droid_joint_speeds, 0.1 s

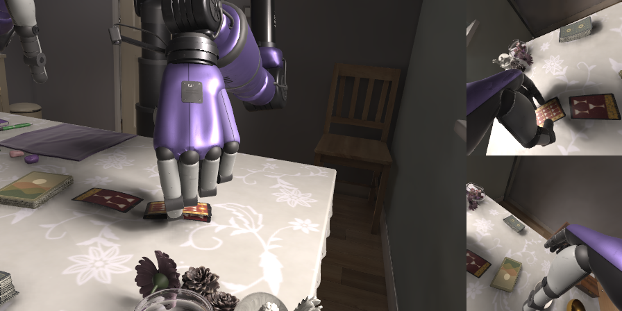R joints 46 -2 -51 96 4 -103 52, 747 79 963, 0 0 -100, 100 0 0, 168, tips 26 -18 216, 37 182 218, 7 183 219, -22 184 213, -49 181 180. L joints 18 12 -4 104 2 -100 32, 704 418 776, -24 -13 -96, -85 -46 27, 30, tips 28 -43 200, 28 -122 202, 11 -76 130, -17 -70 116, -37 -68 104. Torso joints 543. Camera 1281 697 1079, -91 -27 -32, -31 95 7

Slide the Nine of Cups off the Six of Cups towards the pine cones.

[-0.01, 0.01, 0.00, -0.01, 0.00, 0.02, 0.00, 0.00, 0.000, 0.000, 0.000, 0.000, 0.000, 0.000, 0.000, 0.000, 0.000, 0.000, 0.000, 0.000, 0.000, 0.000, 0.000, -0.07, 0.12, -0.15, 0.09, 0.10, 0.00, 0.19, 0.82, 0.000, 0.000, 0.000, 0.000, 0.000, 0.000, 0.000, 0.000, 0.000, 0.000, 0.000, 0.000, 0.000, 0.000, 0.000, 0.011]
